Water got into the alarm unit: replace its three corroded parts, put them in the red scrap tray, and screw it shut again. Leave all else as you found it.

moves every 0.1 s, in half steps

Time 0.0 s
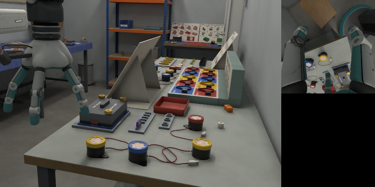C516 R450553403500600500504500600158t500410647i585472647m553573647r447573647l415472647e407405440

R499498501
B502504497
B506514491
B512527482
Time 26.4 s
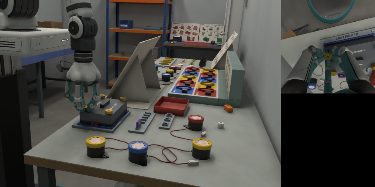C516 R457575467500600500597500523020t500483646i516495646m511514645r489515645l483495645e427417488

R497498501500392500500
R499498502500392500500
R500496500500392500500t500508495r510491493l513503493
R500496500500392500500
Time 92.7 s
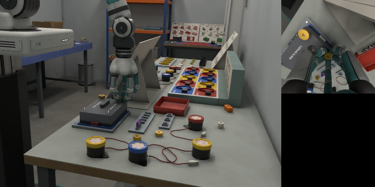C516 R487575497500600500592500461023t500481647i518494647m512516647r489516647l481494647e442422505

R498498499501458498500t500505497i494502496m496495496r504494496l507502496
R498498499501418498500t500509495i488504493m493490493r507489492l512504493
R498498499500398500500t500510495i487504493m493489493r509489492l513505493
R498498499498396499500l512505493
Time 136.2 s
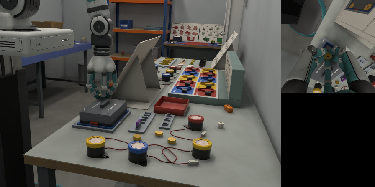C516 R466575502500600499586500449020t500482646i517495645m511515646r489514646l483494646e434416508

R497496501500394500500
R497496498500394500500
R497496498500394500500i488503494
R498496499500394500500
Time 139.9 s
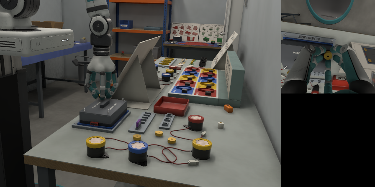C516 R466575503500600500592500540030t500477646i522493647m513518646r487519647l477493647e433416508

R498498499500608500500
R498500499500606500500
R498500499500606500500
R498498499501608498500
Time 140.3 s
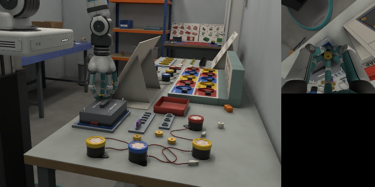C516 R466575503500600500593500463030t500477646i522493647m513518646r487519647l477493647e434416508

R497498501501608498500t500501500i498501500m500500501r501498500l503501500
R496498499500608500500t500505500i495502500m498497501r503495500l506502500
R498500499500600500500
R498500499500560500500t500505500i496501500m497495500l504502499
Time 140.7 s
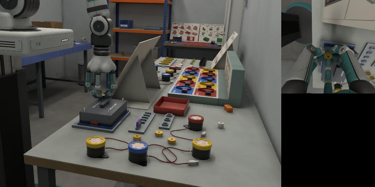C516 R466575503500600500541500409024t500480646i519494647m512517647r488516647l481494647e434416508

R498498499500510500500t500501499i497501498m498497498r503496498l504502498
R498498499500456500500t500504497i492503495m495493495r505492495l509503495
R498498499500416500500t500506496i490504494m494492494r506490493l511503494
R498498499500398500500r507491494l511504494
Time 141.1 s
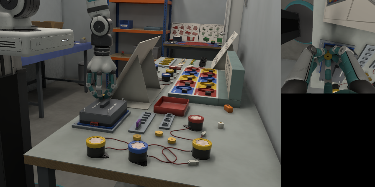C516 R466575503499600500560500420020t500482645i517494646m510515646r489514646l483494647e434416508

R497496501500394500500t500506497i489504494m494491494r507490494l512505493
R497496501500394500500t500507496i487504493m494490493r508489493l513506492
R498496499500394500500t500508496m493489493r509489492l514506492
R498498499500394500500
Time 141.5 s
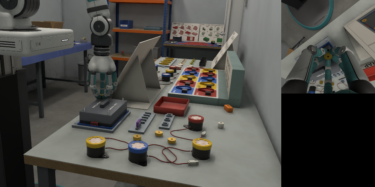C516 R466575503500600499599500485020t500482645i517494646m510515646r490514646l483494646e434416508

R498496499500394500500l514507492
R497496498500394500500
R498496499500394500500m494489494
R498498499500394500500
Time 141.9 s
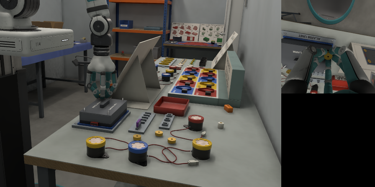C516 R466575503500600499581500559019t500482645i517494646m510515646r490515646l483494646e434416508

R498498499500394500500
R497496501500394500500i487505492m493489493r507488492l513506492
R497496501500394500500
R498496499500394500500
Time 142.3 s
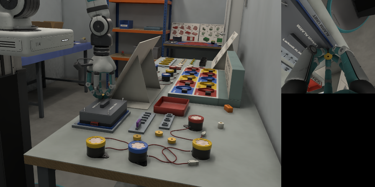C516 R466575503500600500526500597019t500482645i517494646m511514646r490514646l483494646e434416508

R497496498500394500500
R496496499500394500500
R497496501500394500500
R498498499500394500500
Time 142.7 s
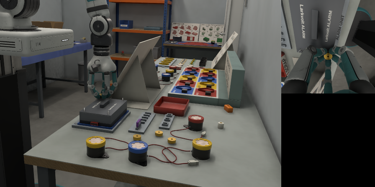C516 R466575503500600500442500582019t500482645i517494646m511514646r490514646l483494646e433416508

R498498499500400500500t500506497i490504495m495492495r506491495l510505494
R498496499500434500500t500502499i497501498m498497498r502497498l503502498
R496496499500470500500t500499500i501500500m501500500r499500500l499500500
hold
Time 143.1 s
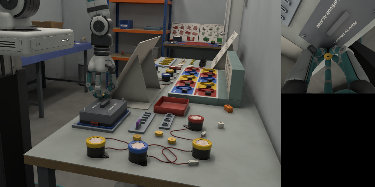C516 R466575503500600500410500544022t500481646i518494646m511515646r489515646l482494647e433416508

R498498499500498500500t500499500m501500500r500500499
R498498499i501500500m501501500r500501500l500500499
Rt500498500i502499500m501502500r499502500l498500500
R498498499500508500500l498500500
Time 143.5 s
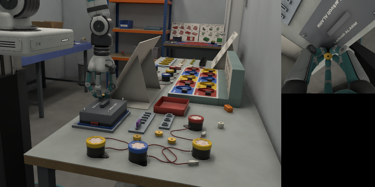C516 R466575503500600500410500543025t500480646i519493646m512516646r488516646l481493646e433416508

R498498499500544500500t500499500
R497498498500584500500t500499500i501500500m501501500r499502500l498499500
R497498498500604500500i501500500m501501500
R498498499498606499500t500498500i501500500m501501500l498500500
